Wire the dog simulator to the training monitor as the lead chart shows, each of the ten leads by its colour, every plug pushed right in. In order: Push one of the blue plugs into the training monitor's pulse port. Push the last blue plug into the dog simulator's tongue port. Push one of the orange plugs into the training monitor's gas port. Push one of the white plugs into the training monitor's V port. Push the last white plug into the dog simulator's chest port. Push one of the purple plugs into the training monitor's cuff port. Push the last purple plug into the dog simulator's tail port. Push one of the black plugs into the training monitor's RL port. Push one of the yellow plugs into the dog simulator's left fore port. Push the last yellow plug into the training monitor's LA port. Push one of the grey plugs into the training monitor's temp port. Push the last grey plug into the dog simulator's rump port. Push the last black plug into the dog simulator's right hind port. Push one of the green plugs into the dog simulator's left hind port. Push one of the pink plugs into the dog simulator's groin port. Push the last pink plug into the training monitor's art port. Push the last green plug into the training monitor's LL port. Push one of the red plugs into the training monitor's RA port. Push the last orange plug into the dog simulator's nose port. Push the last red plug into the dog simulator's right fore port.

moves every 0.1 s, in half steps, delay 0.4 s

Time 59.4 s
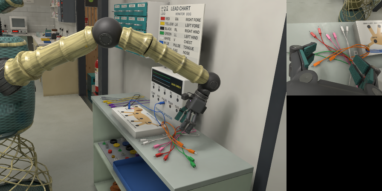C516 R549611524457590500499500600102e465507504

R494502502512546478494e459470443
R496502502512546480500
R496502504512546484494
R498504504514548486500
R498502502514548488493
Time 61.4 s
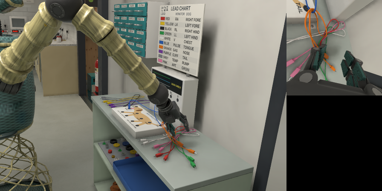C516 R547615526553577536585455471056e436486473

R500502500520546494500e504516488
R500500502520546494500
R500502500520546492500
R498504500518546490500
R498502498518546490500
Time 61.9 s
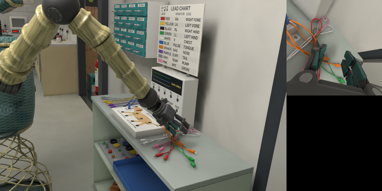C516 R548615526570568522559462429056e436490469

R498500500518548488500
R498502500518548486500
R498504502516546486500e532534509
R496504502514546484500
R496502504514546482500
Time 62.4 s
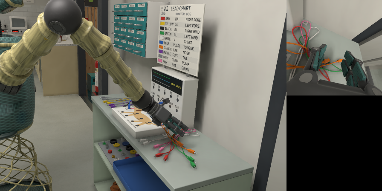C516 R547616526579561502523474406056e439497464

R496504504512544480500
R496506502510542480500e543520549
R494508504508536484500
R492516506504520490500
R492524504500508494500
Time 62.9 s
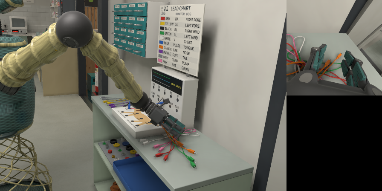C516 R547617526582550471472491404056e450509469

R496524502
R498516502
R498506502
hold
hold
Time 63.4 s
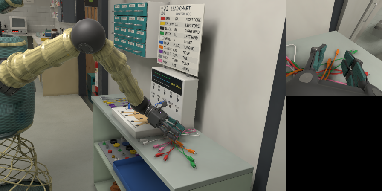C516 R545622526578543456451500413056e457513477

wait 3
R500500500500500502465
R502500500502502504500
R506500502506504506500
R508502504506506508500
R510502502506506508500
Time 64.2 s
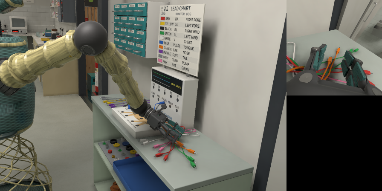C516 R545623526578543456451500413056e457514477

R510502502506506508500
R508502502506506508500
R508502502506506508500
R506502502504504508500
R504504500502502506500
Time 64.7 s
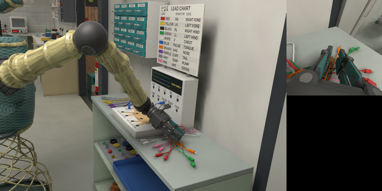C516 R547624527574550455448500415021e458514477

R502506500
R500510502
R498510502
R498510500
R498508500
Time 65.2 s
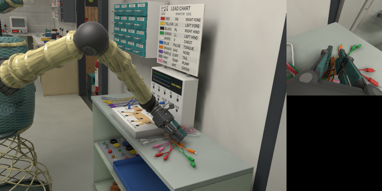C516 R549625527568557454444500417021e458514478

hold
R500500502
R500500502500500500479
hold
hold
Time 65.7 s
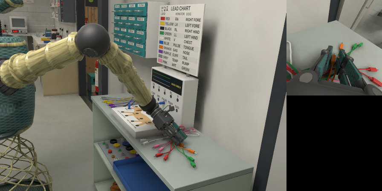C516 R549628527568557454444500417021e459516479

hold
hold
hold
R496478502
R494454506500498498500
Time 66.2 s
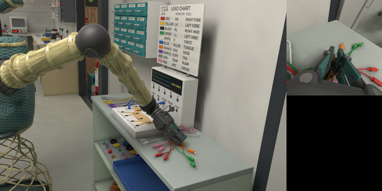C516 R549628527568557454444500417011e459516479

R488432516494484496500
R482420526488470494500e460454473
R473420538486462490500e456452471
R469426552486456488500
R465438561484454490500
R459448569482454490500
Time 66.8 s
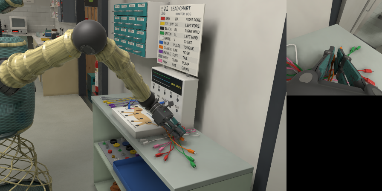C516 R548619528571555457449499414011e455511476

R459458575482452488500
R465470579484452488500
R475502580484452490500e504500508
R483530576484452490500e518516508
R469534564482452490500e512524494
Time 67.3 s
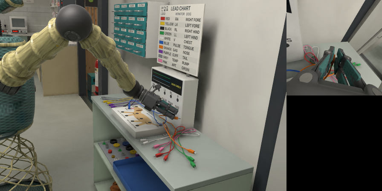C516 R538599545590542486491487401011e444500469

R457526547484456490500e502522480
R487520534490470492500e508522490
R528520526496484496500e520522508
R540516521498492500500
R530504514
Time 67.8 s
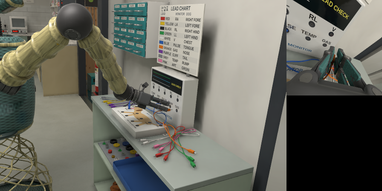C516 R529602565592533521532470410011e446502469

R520498510
R512500508
R508500502
hold
hold
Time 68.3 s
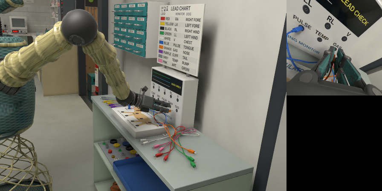C516 R534605571590531531541466415011e449505472

hold
hold
hold
hold
R500500502
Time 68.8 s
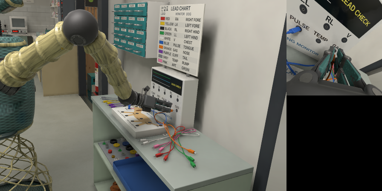C516 R536605571590531531541466415011e450505473

R502500504
R506498504
R506498504
R504500504
R504500504
R504500502
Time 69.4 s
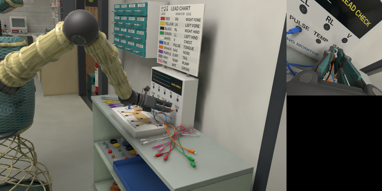C516 R537605572590531531541466415011e451505474

R504500502
R504498504
R504498504
R504498504
R504498504
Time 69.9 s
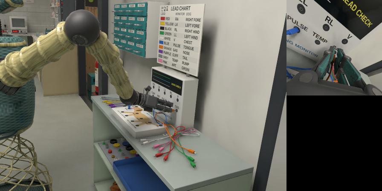C516 R538606572590531531541466415011e451505474

R506498504
R508500504
R510500504
R500500502500500500500
hold
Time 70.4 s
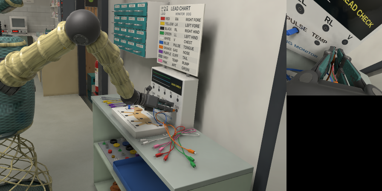C516 R539605573590532531541466415011e451505475

hold
hold
hold
hold
R502498502500498498500
R500498500
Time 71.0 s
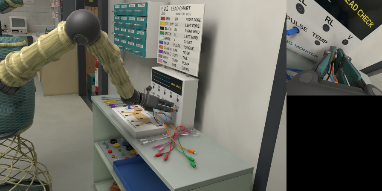C516 R539606573590532530541466415011e452505475

R498498500
R498498500
R498496498500500498500
hold
hold
R502500502
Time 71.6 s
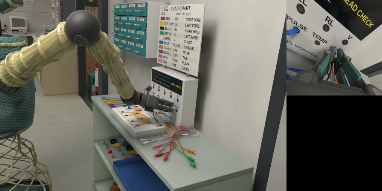C516 R539605573590531531541466416011e451505475

R504498504
R504498504
R506498504
R508498504
R512498506
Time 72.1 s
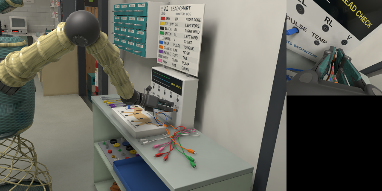C516 R539605573590531531541466415011e451505474

R500500500
hold
hold
hold
hold
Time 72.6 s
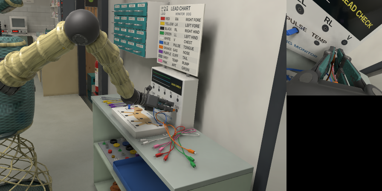C516 R539605573590531531541466416011e451505474

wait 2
R498498500
hold
R498502498
hold
R500502500
